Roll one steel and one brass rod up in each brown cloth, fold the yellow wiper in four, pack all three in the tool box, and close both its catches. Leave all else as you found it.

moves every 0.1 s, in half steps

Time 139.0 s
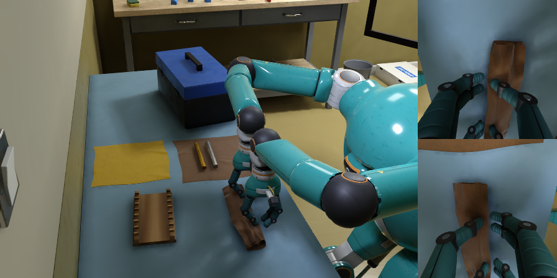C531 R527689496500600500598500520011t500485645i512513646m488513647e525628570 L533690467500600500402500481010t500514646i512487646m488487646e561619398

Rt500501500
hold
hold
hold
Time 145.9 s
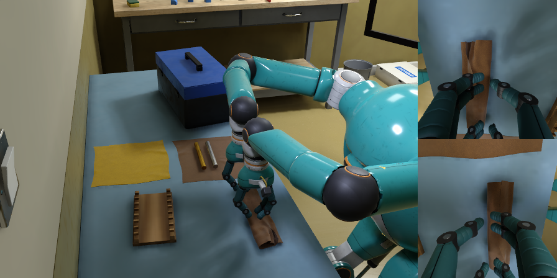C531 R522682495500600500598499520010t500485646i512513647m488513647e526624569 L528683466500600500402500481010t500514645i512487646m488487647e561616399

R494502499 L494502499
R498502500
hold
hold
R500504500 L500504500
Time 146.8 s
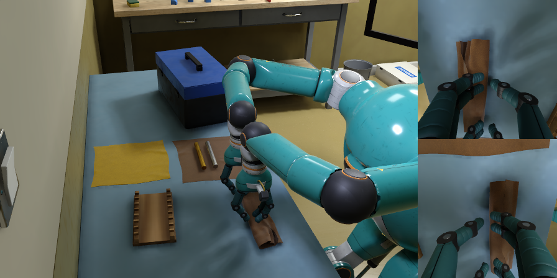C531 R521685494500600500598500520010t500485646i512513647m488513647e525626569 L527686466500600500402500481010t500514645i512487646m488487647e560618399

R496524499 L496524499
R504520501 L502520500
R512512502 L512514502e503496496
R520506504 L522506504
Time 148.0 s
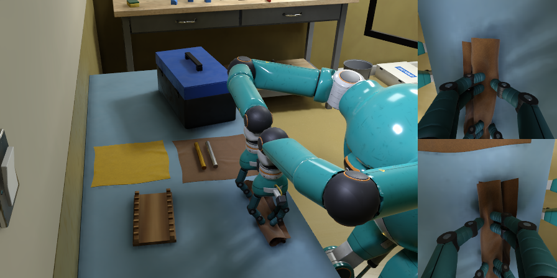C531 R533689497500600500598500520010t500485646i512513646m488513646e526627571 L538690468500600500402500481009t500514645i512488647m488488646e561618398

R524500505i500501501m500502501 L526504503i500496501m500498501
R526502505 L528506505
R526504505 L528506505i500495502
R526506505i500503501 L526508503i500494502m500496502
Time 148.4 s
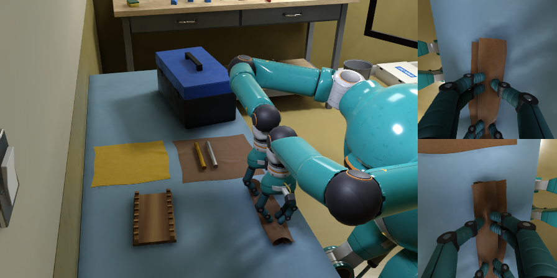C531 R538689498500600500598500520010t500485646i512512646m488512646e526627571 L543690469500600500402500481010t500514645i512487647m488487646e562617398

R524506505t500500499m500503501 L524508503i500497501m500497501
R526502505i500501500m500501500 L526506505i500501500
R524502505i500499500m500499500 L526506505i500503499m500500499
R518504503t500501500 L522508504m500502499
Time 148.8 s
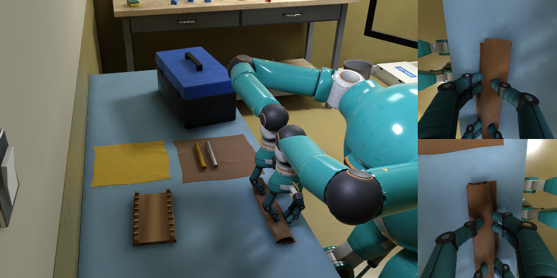C531 R543689499500600500598500519012t500486645i512514647m488514647e526627571 L548690470499600500402499481012t500514645i512485647m488485647e562616398

R512504502 L514510503t500500501
L506508499
hold
Rt500499501 Lt500502501
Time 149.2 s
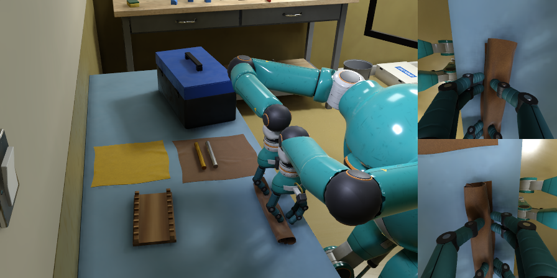C531 R544689499500600500598500520010t500487645i512513647m488513647e526627571 L550690470500600500402500481010t500514645i512487647m488487646e562617398

hold
L500502500
hold
hold
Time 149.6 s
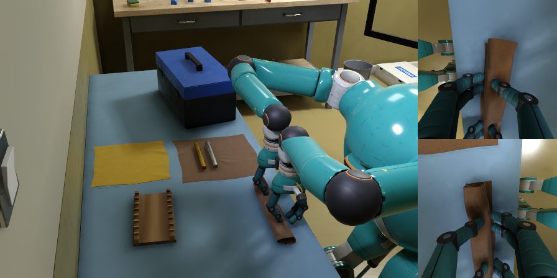C531 R544689499500600500598500520010t500486646i512513647m488513647e526627571 L550690470500600500402500481011t500515646i512487647m488487646e562617398

hold
hold
Lt500499500
R500500500t500494501i500504500m500504500 Lt500505500i500495500m500495500
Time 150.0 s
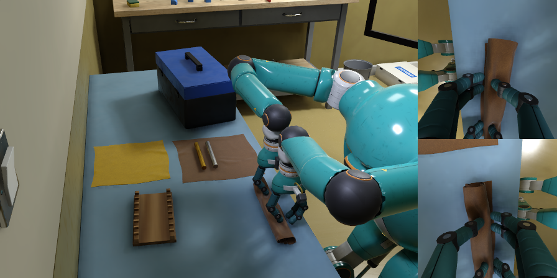C531 R544689499500600500598500520010t500486646i512513647m488513647e526627571 L550690470500600500402500481011t500515646i512487647m488487646e562617398

R499494504t500486500i500511500m500511500 L501494496t500512500i500489500m500489500
R498484508t500485500 L503486493t500514500i500490500
R498472512t500487499 L502472488t500510500
R495464515t500498500 L499464484t500502500
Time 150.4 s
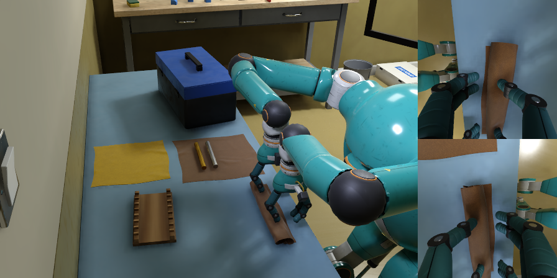C531 R544686500500600500598500519034t500472646i512523647m488523647e526625573 L550687469500600500402500481033t500528646i512477647m488477646e563615396

R481462513t500503500 L487460481t500498500
R466464506 L473464483e516478489
R452472497 L456470484
R442478493e503486496 L443478487
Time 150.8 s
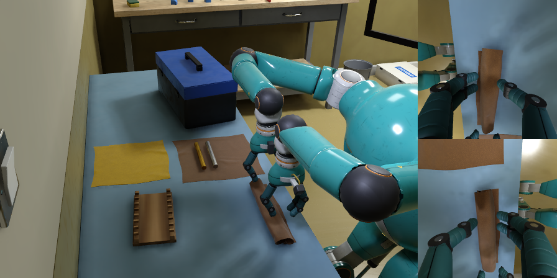C531 R538678502500600500598500520033t500474646i512524647m488524647e527622576 L545680465500600500402500481033t500526646i512476647m488476646e566611394

R439482488 L437480488
R437484488 L437482488
R437488488 L437488488
R437494488 L437494488
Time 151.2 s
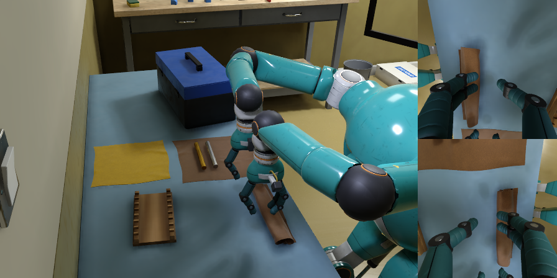C531 R526675500501600500598499520033t500475646i512524647m488524647e527621573 L533676463501600500402501481033t500526646i512476647m488476646e565612395

R437498488500500500500 L437498488500500500500
R437500488 L437498488
R443500489500500500500 L441500489
R451502491500500500500 L449500490500500500500
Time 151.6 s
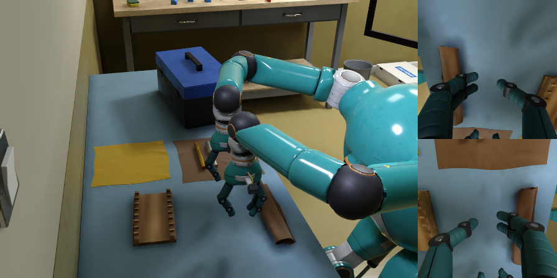C531 R512675497501600500598499520033t500475646i512524647m488524647e526623569 L520676460501600500402501481033t500526646i512476647m488476646e561615399

R458500494e497498481 L461500492
R469500494500500500500e499496485 L469500494
R478500496e500498492 L478500496500500500500
R486500497 L486500497
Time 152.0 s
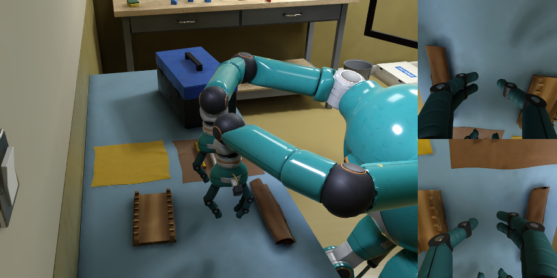C531 R504675495502600500598498520033t500475646i512524647m488524647e526623566 L511676458502600500402502481033t500526646i512476647m488476646e559616402

R492500498 L492500498
hold
hold
hold
B500499500
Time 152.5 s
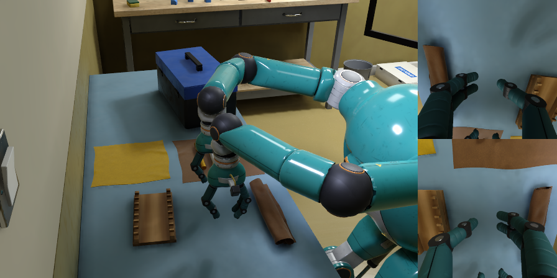C531 R503675495502600500598498520033t500475646i512524647m488524647e525623565 L510676458502600500402502481033t500526646i512476647m488476646e559616402

B500496500
B500492500
B501487501
B501483501
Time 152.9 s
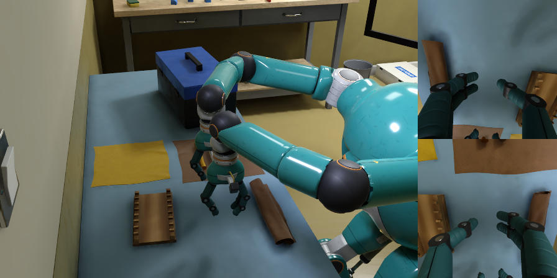C531 R502675499502600500598498520033t500475646i512524647m488524647e525623568 L509676462502600500402502481033t500526646i512476647m488476646e559616405

L500500502 B501480501
B501477501
B501473501
B501470501
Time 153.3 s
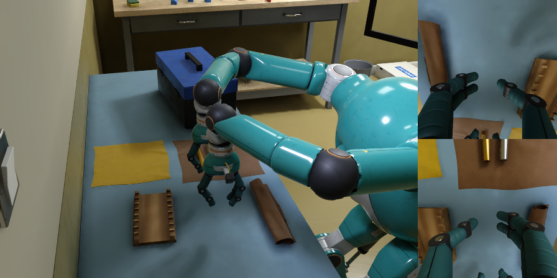C531 R500675509502600500598498520033t500475646i512524647m488524647e522623578 L507676472502600500402502480033t500526646i512476647m488476646e557616414

R500500502 B502468501
B502466502
B502464502
B502462502
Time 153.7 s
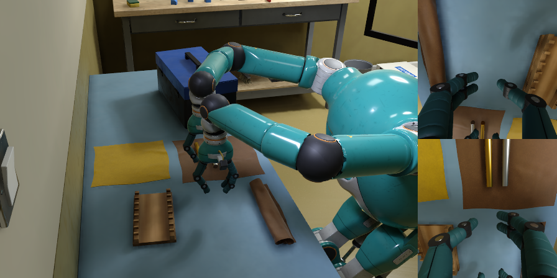C531 R496675523502600500598498521033t500475646i512524647m488524647e518623591 L503676486502600500402502480033t500526646i512476647m488476646e554616428

B502461501
B501461501
B501462502
B502462502
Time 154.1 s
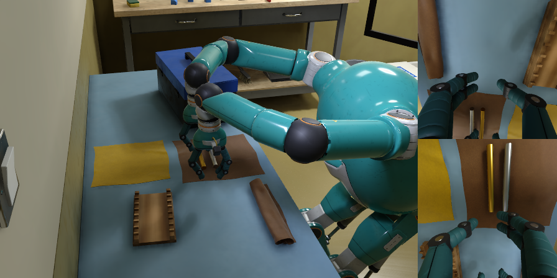C531 R492675538502600500598498521033t500475646i512524647m488524647e514623607 L500676502502600500402502479033t500526646i512476647m488476646e550616444

B502463501
B502464501
B502466502
B501469502
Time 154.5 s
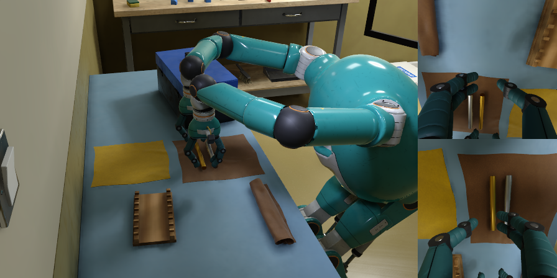C531 R488675552502600500598498521033t500475646i512524647m488524647e510623622 L496676516502600500402502479033t500526646i512476647m488476646e546616459

B501471501
B501474501
B501477501
B501481501
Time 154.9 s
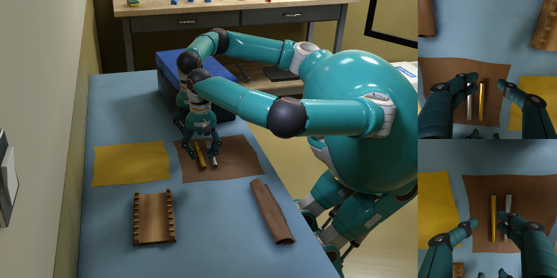C531 R486675562502600500598498522033t500475646i512524647m488524647e507623632 L494676525502600500402502479033t500526646i512476647m488476646e544616470

B501485500
B501489500
B500493500
hold
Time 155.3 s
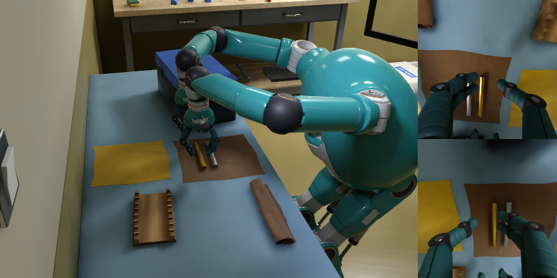C531 R484675567502600500598498522033t500475646i512524647m488524647e506623637 L492676530502600500402502479033t500526646i512476647m488476646e543616475

hold
hold
hold
hold
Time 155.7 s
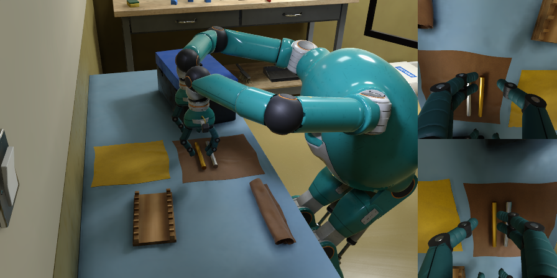C531 R485675566502600500598498522033t500475646i512524647m488524647e506623637 L493676530502600500402502479033t500526646i512476647m488476646e543616475

hold
hold
R506500501 L505502503
R512502503 L511502506
R522504505 L518502512
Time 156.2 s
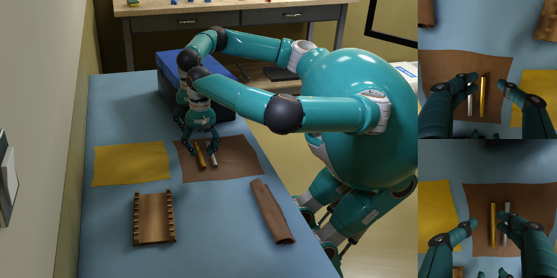C531 R486675567502600500598498522033t500475646i512524647m488524647e506623638 L494676530502600500402502479033t500526646i512476647m488476646e543616474

R529504506 L525504516
R537506508 L533506519
R543506509500502502500 L538506522500500502500
R547506510 L541508527
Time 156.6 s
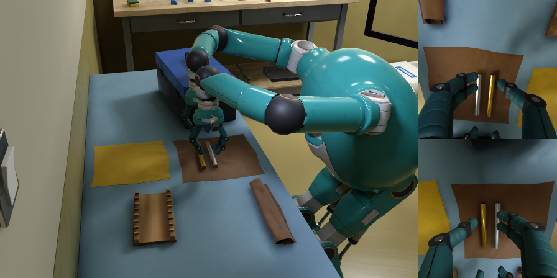C531 R493676568501600500598499521033t500475646i512524647m488524647e506623641 L500677534501600500402501479033t500526646i512476647m488476646e544615474

R547506512 L541508527
R547508512e504496519 L540508525500502500500
R547508510500500500500e504492517 L540508525
R545508508 L540508525
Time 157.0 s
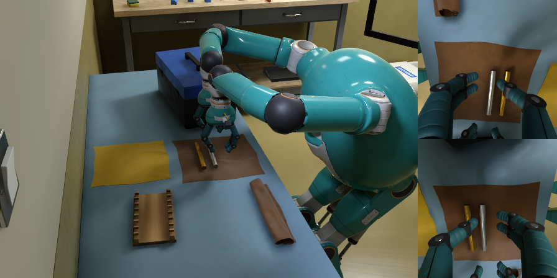C531 R502677571500600500598500521033t500475646i512524647m488524647e507622645 L508679539500600500402500479033t500526646i512476647m488476646e544615474

R541512509500502500500 L536512522500500500500
R531524507 L527524516
R518536504 L517538508
R508540502 L505540503
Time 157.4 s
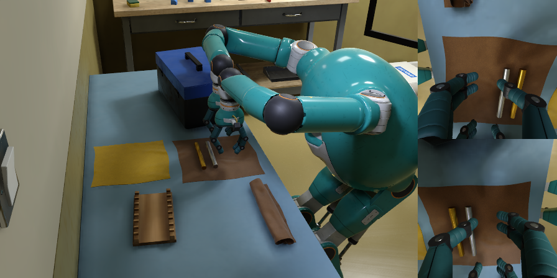C531 R510683572500600500598500520033t500475646i512524647m488524647e507624647 L515684544500600500402500479033t500526646i512476647m488476646e543617474

R502538500 L502538500
R498532500 L498530500
R496526499 L497526497e498506502
R496516499 L494516499
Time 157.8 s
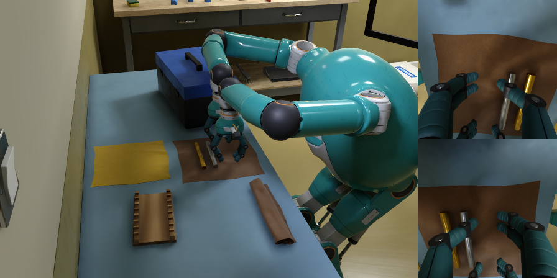C531 R510689572500600500598500520033t500475646i512524647m488524647e506628647 L515691544500600500402500480033t500526646i512476647m488476646e542620475

R498510500 L496510499
R498506500 L498506500
hold
hold
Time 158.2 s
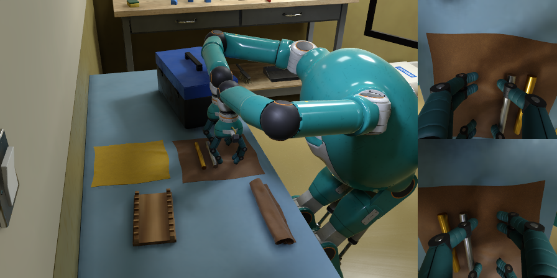C531 R510691572500600500598500520033t500475646i512524647m488524647e506629647 L514692543500600500402500480033t500526646i512476647m488476646e542620475

hold
R498498500 L498500500
R494498499 L494500499
R490498498 L490498498
R488498497 L488496497
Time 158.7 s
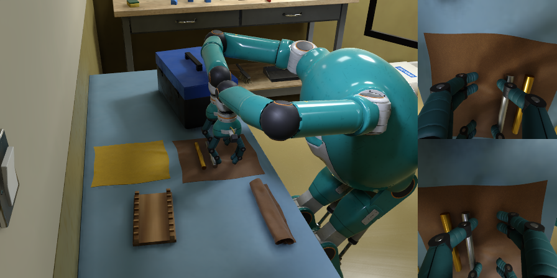C531 R508691572500600500598500520033t500475646i512524647m488524647e506629646 L513692543500600500402500480032t500526646i512476647m488476646e542620475

R486496497 L486496497
R486496497 L486494497
R486496497 L486494497
R486496497 L486496499
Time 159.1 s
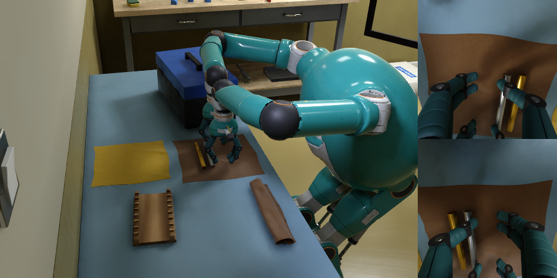C531 R506690571500600500598500520032t500475646i512524647m488524647e506629646 L510691542500600500402500480032t500525646i512476647m488476646e541620475

R486496497 L486498499
R484496497 L486498497
R484498497 L487498495
R486500497 L486498497
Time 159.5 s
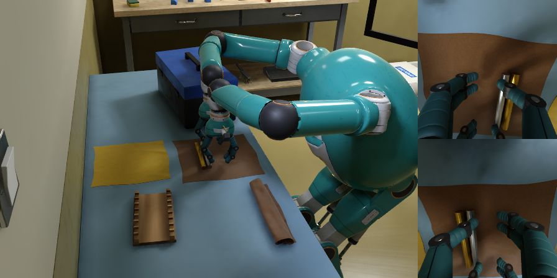C531 R502689570500600500598500520032t500475646i512524647m488524647e506629645 L507690542500600500402500480032t500525646i512476647m488476646e541620476

R486500499 L484500497
R486502499 L484500497
R486504497 L488502497
R488504497t500499500e500492498 L490504498t500501500
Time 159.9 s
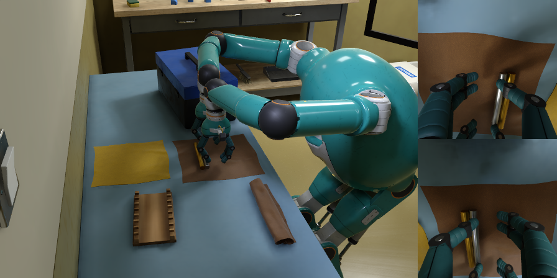C531 R500689570500600500598500520031t500476645i512524647m488524647e506629644 L504690541500600500402500479031t500524645i512476647m488476646e541621476

R492504498e500492498 L492504498
Re500500500 L494504499
hold
hold
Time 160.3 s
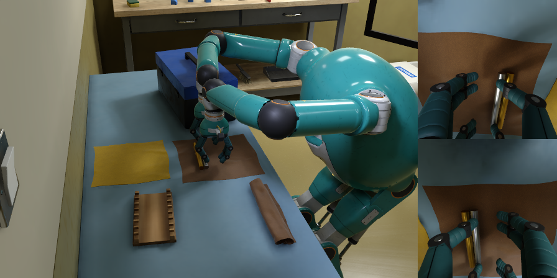C531 R499689570500600500598500520032t500475645i512524647m488524647e506628644 L503690541500600500402500480031t500524645i512476647m488476646e540621477

Lt500502500
hold
R500502500i500499500m500499500 L500502498t500501500i500501500
R500492500 L500492498m500501500
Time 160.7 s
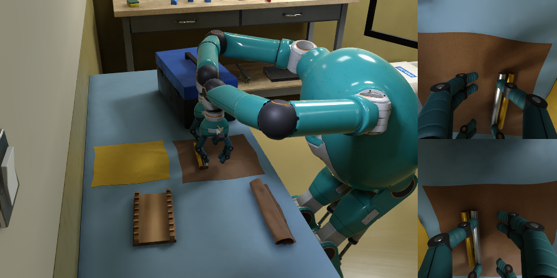C531 R499689570500600500598500520032t500475645i512524647m488524647e506628644 L503690541500600500402500480032t500525645i512476647m488476646e540621477

R498480500 L500482498t500500501
R494470501500506500500 L495472497500494500500
R487470503500512500500t500501500 L490470492500488500500
R474482509500522500500 L479480481502478500500
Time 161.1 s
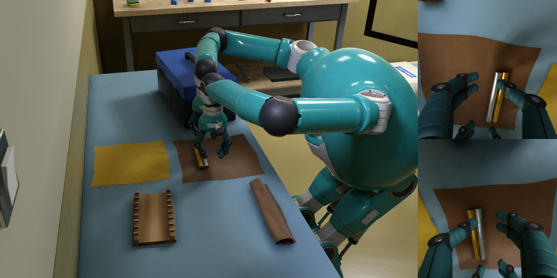C531 R497683570500600500599500514031t500475645i512523647m488523647e506626644 L502685540500600500404500474031t500525646i512477647m488477646e541618476

R465494513500532500500 L473494474502468500500i500499500
R460500514500536498500 L469500471500464498500
R460500514500536498500 L469500471500466498500
R460500514500534500500 L469500471500466500500
